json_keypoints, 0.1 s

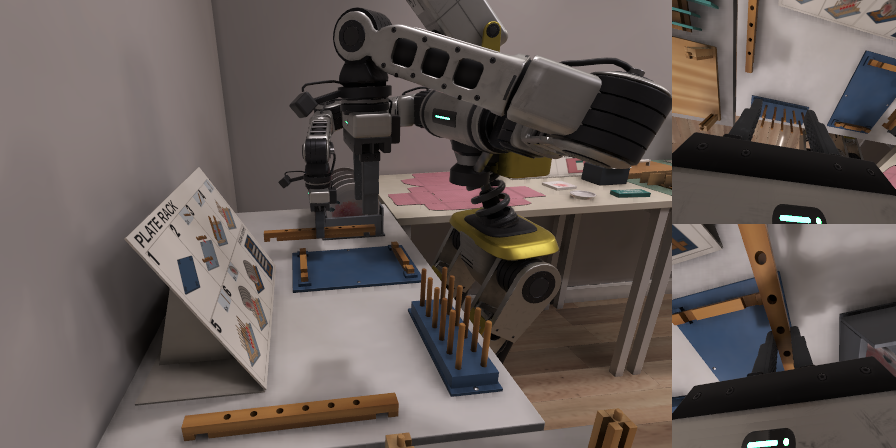R 392 -95 69, 1 0 -100, -8 -100 0, 19. L 380 330 282, -1 0 -100, -8 -100 0, 59. Base. Camera 518 854 447, -16 -92 -35, -98 19 -3
{"right": {"points": [390.8, -95.0, 188.8, 393.2, -75.5, 68.8, 390.0, -114.8, 68.8]}, "left": {"points": [380.5, 329.8, 402.0, 376.5, 290.5, 281.9, 383.2, 369.4, 282.0]}, "base": [0.0, 0.0, 0.000]}

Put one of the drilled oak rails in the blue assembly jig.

{"right": {"points": [352.2, -69.5, 199.8, 353.2, -59.4, 79.8, 351.6, -79.5, 79.8]}, "left": {"points": [380.2, 329.7, 402.1, 376.2, 290.5, 282.0, 382.9, 369.3, 282.1]}, "base": [-0.1, 0.0, 0.000]}
